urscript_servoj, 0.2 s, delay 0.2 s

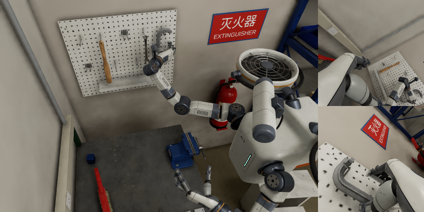R joints 83 27 9 58 79 94 -49, 336 -602 536, -3 -100 -2, -100 3 -5, 71, tips 15 5 124, 21 92 128, 4 88 126, -12 89 122, -27 92 108. L joints 31 24 16 124 91 -71 79, 397 102 431, -11 -98 17, -99 12 3, 96, tips 15 12 123, 21 -106 124, 4 -106 125, -13 -107 122, -28 -104 102. Torso joints 548. Camera 609 445 1168, -16 -68 -72, -97 23 0
servoj([1.4518, 0.4694, 0.1636, 1.0082, 1.3811, 1.6384, -0.8627]) # right
rq_move(67) # right
set_thumb([0.015, 0.005, 0.124]) # right
set_index([0.021, 0.092, 0.128]) # right
set_middle([0.004, 0.088, 0.126]) # right
set_ring([-0.012, 0.089, 0.122]) # right
set_little([-0.027, 0.092, 0.108]) # right
servoj([0.5475, 0.4200, 0.2708, 2.1712, 1.5948, -1.2425, 1.3799]) # left
rq_move(0) # left
set_thumb([0.015, 0.012, 0.123]) # left
set_index([0.021, -0.106, 0.124]) # left
set_middle([0.004, -0.106, 0.125]) # left
set_ring([-0.013, -0.107, 0.122]) # left
set_little([-0.028, -0.104, 0.102]) # left
set_torso([0.548])

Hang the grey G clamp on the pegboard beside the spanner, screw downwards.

servoj([1.4655, 0.4677, 0.1619, 0.9975, 1.3778, 1.6420, -0.8651]) # right
rq_move(105) # right
set_thumb([0.014, 0.013, 0.124]) # right
set_index([0.020, 0.091, 0.128]) # right
set_middle([0.004, 0.085, 0.125]) # right
set_ring([-0.012, 0.088, 0.122]) # right
set_little([-0.028, 0.091, 0.108]) # right
servoj([0.5470, 0.4203, 0.2721, 2.1713, 1.5958, -1.2429, 1.3799]) # left
